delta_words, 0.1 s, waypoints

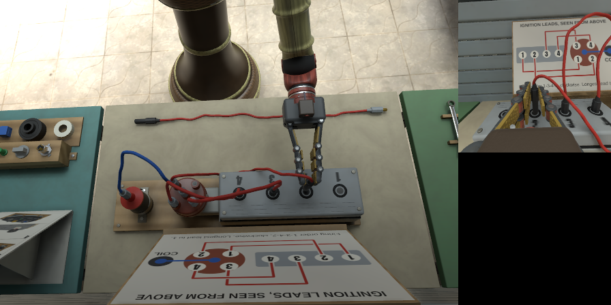R 131 699 193, 2 10 -100, -100 0 -2, 17. Camera 882, -6 94 34, 100 7 0

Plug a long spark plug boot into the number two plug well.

R right 1 near 2 tipaway 0 close 17
